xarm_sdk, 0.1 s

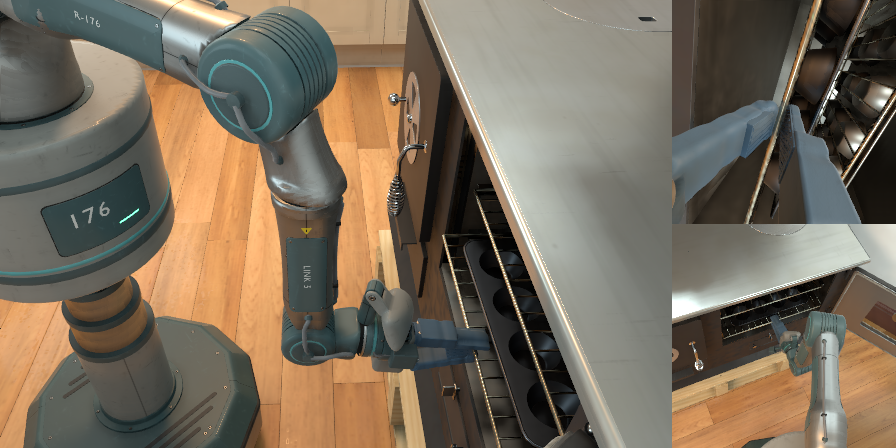R 629 289 92, 70 70 -16, 11 11 99, 8. Camera 822 -222 760, -51 55 -66, 73 68 0
arm.set_servo_cartesian([628.9, 289.5, 91.9, 99.2, 0.0, 135.2])
arm.set_gripper_position(80)

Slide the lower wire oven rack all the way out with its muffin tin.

arm.set_servo_cartesian([592.2, 252.5, 93.4, 99.5, -0.1, 135.1])
arm.set_gripper_position(0)
